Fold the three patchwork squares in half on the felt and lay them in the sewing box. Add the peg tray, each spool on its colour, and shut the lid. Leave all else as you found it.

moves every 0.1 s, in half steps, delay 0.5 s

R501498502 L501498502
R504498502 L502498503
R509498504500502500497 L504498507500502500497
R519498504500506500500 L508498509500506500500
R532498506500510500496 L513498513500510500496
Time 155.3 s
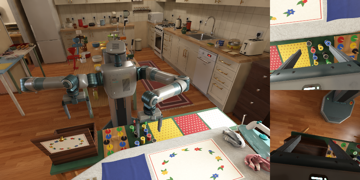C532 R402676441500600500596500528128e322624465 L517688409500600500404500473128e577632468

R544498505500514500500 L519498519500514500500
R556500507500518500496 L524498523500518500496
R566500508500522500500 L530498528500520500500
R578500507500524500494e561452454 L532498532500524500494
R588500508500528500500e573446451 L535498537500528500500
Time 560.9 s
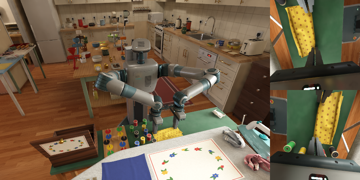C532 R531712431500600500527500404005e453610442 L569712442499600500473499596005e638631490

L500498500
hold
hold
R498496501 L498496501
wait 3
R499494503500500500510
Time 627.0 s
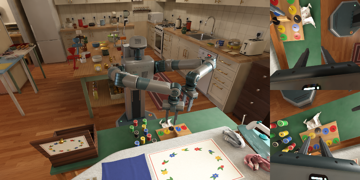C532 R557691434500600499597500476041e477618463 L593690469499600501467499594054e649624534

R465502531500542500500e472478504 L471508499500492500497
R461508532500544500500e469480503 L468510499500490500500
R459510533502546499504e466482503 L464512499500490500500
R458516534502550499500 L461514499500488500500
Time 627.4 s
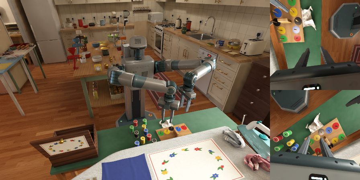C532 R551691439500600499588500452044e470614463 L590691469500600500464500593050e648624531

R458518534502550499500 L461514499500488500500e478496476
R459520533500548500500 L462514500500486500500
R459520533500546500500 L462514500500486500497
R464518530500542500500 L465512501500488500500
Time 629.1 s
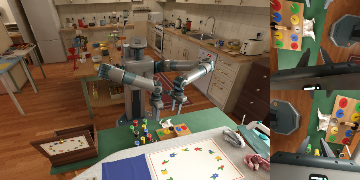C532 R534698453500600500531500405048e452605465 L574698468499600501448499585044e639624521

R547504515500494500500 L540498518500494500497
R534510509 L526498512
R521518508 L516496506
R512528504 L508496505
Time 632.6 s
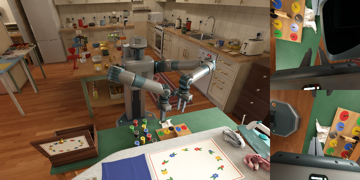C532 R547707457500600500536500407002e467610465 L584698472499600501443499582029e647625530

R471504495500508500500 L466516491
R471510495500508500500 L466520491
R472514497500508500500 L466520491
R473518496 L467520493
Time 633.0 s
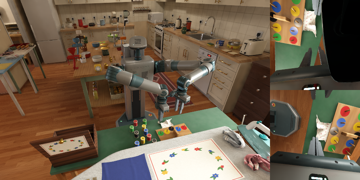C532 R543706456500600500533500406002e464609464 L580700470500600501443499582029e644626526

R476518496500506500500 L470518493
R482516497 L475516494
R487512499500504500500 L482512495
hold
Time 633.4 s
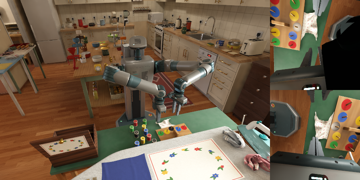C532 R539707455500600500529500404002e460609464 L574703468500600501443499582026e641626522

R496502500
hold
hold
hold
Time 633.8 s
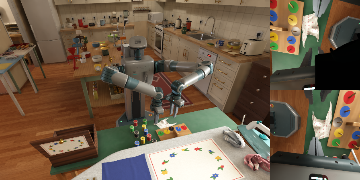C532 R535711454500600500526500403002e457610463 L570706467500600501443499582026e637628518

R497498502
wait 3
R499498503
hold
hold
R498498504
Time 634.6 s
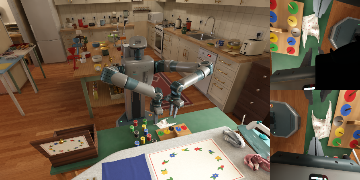C532 R534711454500600500525500403002e456610463 L569707467499600501443499582026e637628517

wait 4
R499498503
hold
R498498504
hold
hold
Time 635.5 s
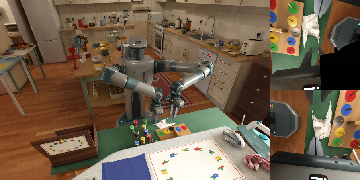C532 R534711454500600500525500403002e456610463 L569707467499600501443499582026e637628517

hold
hold
R498498504
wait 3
R499498503
hold
hold
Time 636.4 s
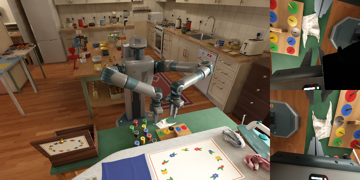C532 R534711455500600500525500403002e456610463 L569707467499600501443499582026e637628517

R498498504
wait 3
R499500503
hold
R498500504
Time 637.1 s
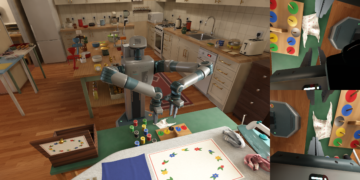C532 R534711455500600500525500403002e456610463 L569707467499600501443499582026e637628517

R498498504
hold
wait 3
R498498504
hold
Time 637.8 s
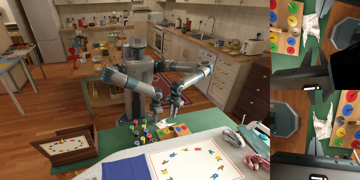C532 R534711455500600500525500403002e456610463 L569707467499600501443499582026e637628517

hold
hold
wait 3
R498498504
hold
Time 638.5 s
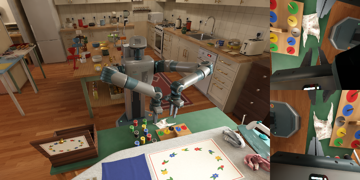C532 R534711456500600500525500403002e456610463 L569707467499600501443499582026e637628517

hold
hold
Re504498502
R499498503
hold
R499498506
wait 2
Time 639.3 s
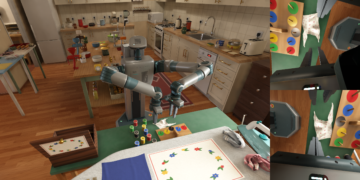C532 R534711456500600500525500403002e456610463 L569707467499600501443499582026e637628517

hold
hold
hold
hold
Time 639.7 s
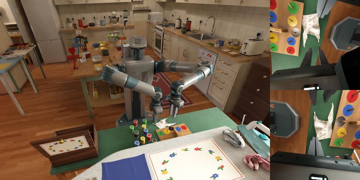C532 R534711456500600500525500403002e456609464 L569707467499600501443499582026e637628517

hold
L502498496500502500500
L508498486500506500497
L516498473501510497500e492502491
L521498463501514497500e487502487
R498500504 L523498457501518497500
L520500457501520497500
L514512463499522498500
R498498501 L510524470499522498497
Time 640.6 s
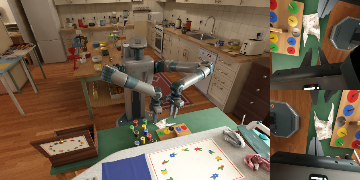C532 R534711457500600500525500403002e456609464 L570707466499600501444499583024e637629517

L504530481500518500500
L501528490
L499522498
L498514501
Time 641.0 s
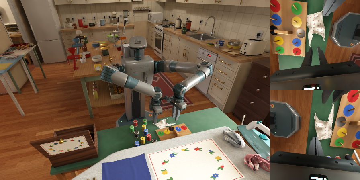C532 R534711457500600500525500403002e456609464 L573707459501600502452499588023e635629515

hold
hold
hold
L498500501499500498497
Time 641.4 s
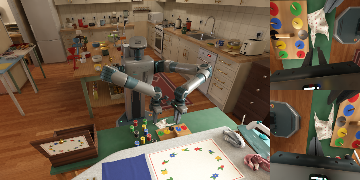C532 R534711457500600500525500403002e456609464 L575711455501600502461499592020e634632513

hold
L499500503500500500494
hold
hold
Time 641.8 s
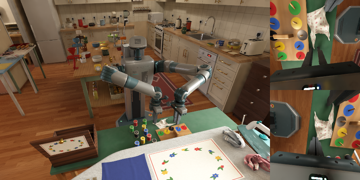C532 R534711457500600500525500403002e456609464 L575713455501600502462499592020e634634513

hold
L499500503500500500496
hold
hold
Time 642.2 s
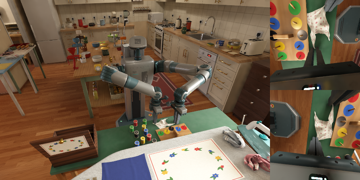C532 R534711457500600500525500403002e456609464 L575713455501600501462499592011e634633513

hold
L501500502500500500495
hold
hold
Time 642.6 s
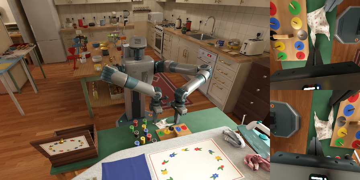C532 R534711457500600500525500403002e456609464 L575713455501600501462499592004e634634513

hold
hold
L501498502
hold
hold
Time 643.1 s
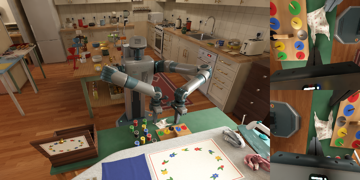C532 R534711457500600500525500403002e456609464 L575713455501600501462499592002e634634513

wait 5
L501498502
hold
L503498501
hold
hold
L501498502
L503498501
hold
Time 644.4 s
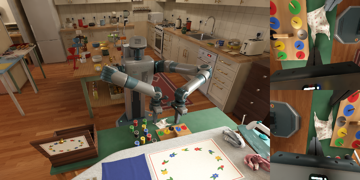C532 R534711457500600500525500403002e456609464 L575713455501600501462499592002e635634514

hold
L501498502
hold
L503498501
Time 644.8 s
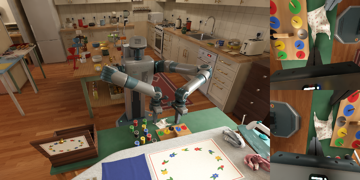C532 R534711457500600500525500403002e456609464 L576713455501600501462499592002e635634514

hold
L503498501
hold
hold
L501498502
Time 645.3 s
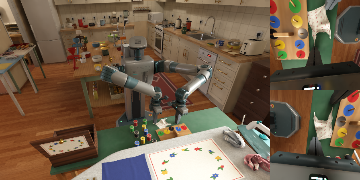C532 R534711457500600500525500403002e456609464 L576713455501600501462499592002e635634514

L503498501
hold
L503498501
hold
hold
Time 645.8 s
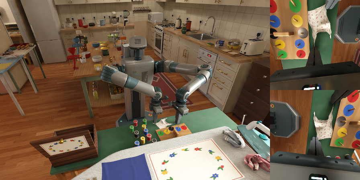C532 R534711457500600500525500403002e456609464 L577713455501600501462499592002e635634514

L501498502
L503498501
hold
L503496501
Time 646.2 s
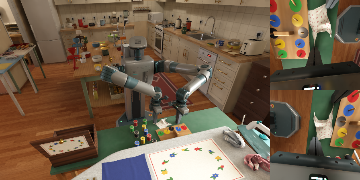C532 R534711457500600500525500403002e456609464 L577713455501600501462499592002e636634514

hold
L501498502
L501498502
L503498501
hold
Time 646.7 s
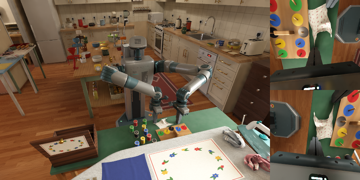C532 R534711457500600500525500403002e456609464 L578713455501600501462499592002e636634515

L503498501
hold
L501498502
L501498502
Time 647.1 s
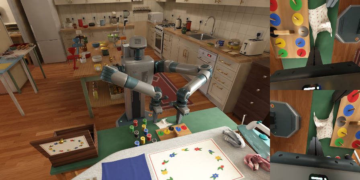C532 R534711457500600500525500403002e456609464 L578713455501600501462499592002e636634515

L503498501
hold
L503498501
hold
L501498502
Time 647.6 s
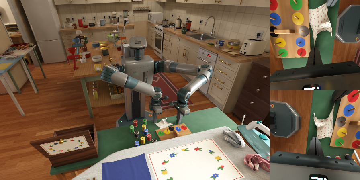C532 R534711457500600500525500403002e456609464 L579713454501600501462499592002e636634515

L501498502
L501498502
L503498501
hold
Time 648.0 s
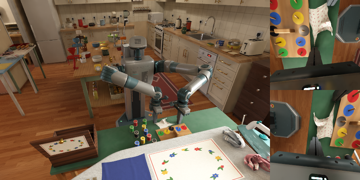C532 R534711457500600500525500403002e456609464 L579713454501600501462499592002e637634515

hold
L501498502
hold
L503498501
L501498502
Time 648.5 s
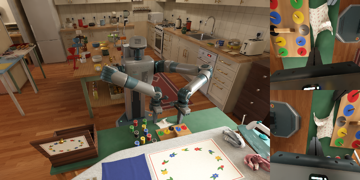C532 R534711457500600500525500403002e456609464 L580713454501600501462499592002e637634515

hold
hold
hold
L501498502
Le496494498
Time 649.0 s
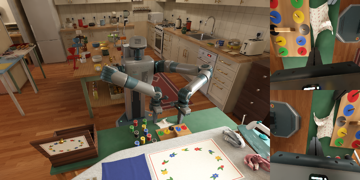C532 R534711457500600500525500403002e456609464 L580713454501600501462499592002e637635516

hold
L501496502
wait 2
L502498503
hold
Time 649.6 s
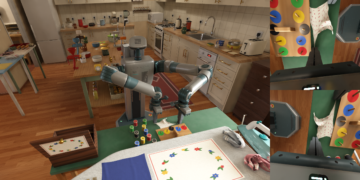C532 R534711457500600500525500403002e456609464 L581713454501600501462499592002e637634516

hold
L501498502
hold
L501498502
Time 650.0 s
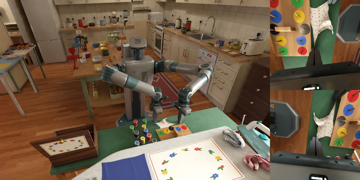C532 R534711457500600500525500403002e456608464 L581713454501600501462499592002e637633516

hold
L501498502
hold
L502498503
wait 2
L501498502
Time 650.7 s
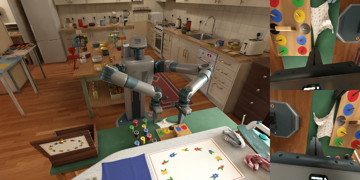C532 R534711457500600500525500403002e456608464 L582713454501600501462499592002e637633516

hold
L501498502
hold
L501498502
L501498502
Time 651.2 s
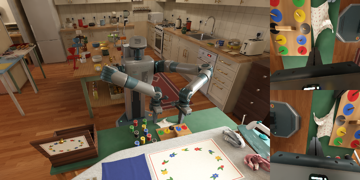C532 R534711457500600500525500403002e456608464 L582713455501600501462499592002e638633517

hold
L501498502
hold
L502498503
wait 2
L501498502
hold
L501498502
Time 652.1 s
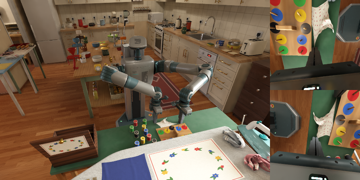C532 R534711457500600500525500403002e456608464 L583713455501600501462499592002e638634517

hold
L501498502
hold
L502496503
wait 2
L501498502
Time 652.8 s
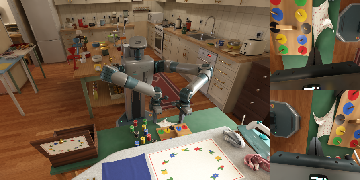C532 R534711457500600500525500403002e456608464 L583713455501600501462499592002e638634517

hold
hold
L501498502
hold
L501498502
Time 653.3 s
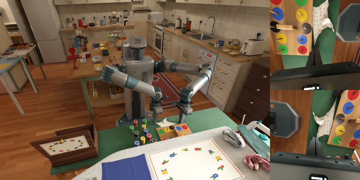C532 R534711457500600500525500403002e456608464 L583713455501600501462499592002e639634518

L501498502
hold
L502498503
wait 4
L496496505
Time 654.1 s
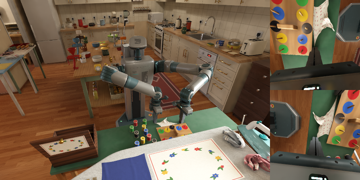C532 R534711457500600500525500403002e456608464 L584713455501600501462499592002e639634518

L493496507499500498510
L492496510499500498506
L494496509
L495496508500500500509
L497494507500500500513
L499488506
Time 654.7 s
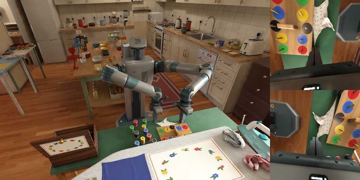C532 R534711457500600500525500403002e456609464 L584713455501600501462499592002e639634518

L500482504500500500504
L502472503
L504466502500498500500
L503462501500496500500
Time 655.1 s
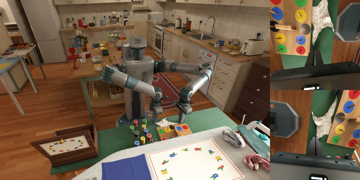C532 R534711457500600500525500403002e456609464 L583713456501600501462500592014e639633518

L501460497500490500505
L500458493500484500500
L499456487500474500500
L498456482500468500500
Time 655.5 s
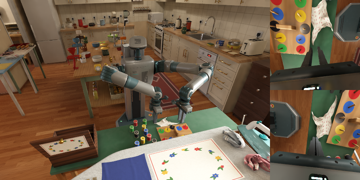C532 R534711457500600500525500403002e456609464 L584710457501600501462500592022e640632519

L498458478500460500503e482476490
L497460476498458501500e478474488
L497462473498454501500
L496468474498456501500
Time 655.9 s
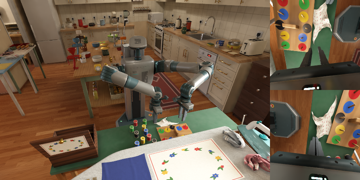C532 R534711457500600500525500403002e456609464 L584704456501600501457499590027e640630520

L496474474500456500503
L493482474500458500500
L490486473500458500500
L486490471500458500500
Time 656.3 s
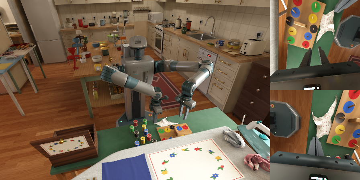C532 R534711457500600500525500403002e456608464 L584698453500600501440499580030e637626519

L482490469500456500500
L479492466499452498500e463494471
L473494465499452498503e457490470
L471494462499450498500
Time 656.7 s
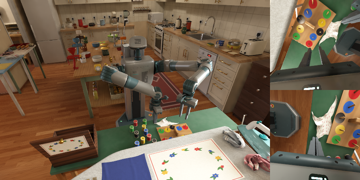C532 R534711457500600500525500403002e456609464 L584693448500600501422499563033e634623517

L468494461500452500500
L468494461500452500500
L469494463500454500500
L470494467499458498500
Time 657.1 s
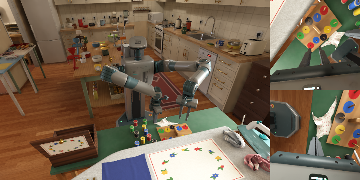C532 R534711457500600500525500403002e456609464 L581692443499600501409499541033e630622513

L472496471497462499500
L475496476497466499500
L479496478498472501500
L485496484500480500500e470498483
